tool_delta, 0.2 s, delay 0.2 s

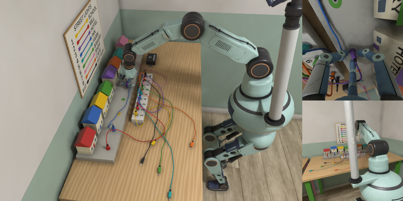R -161 971 1166, -14 97 19, -59 -23 77, 24, tips 0 -20 147, 17 11 147, -17 11 147. Base. Camera 1790, -1 69 72, 100 2 0

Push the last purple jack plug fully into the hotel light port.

R501503501510501500498t500501500i500499500m502499500 B500500500
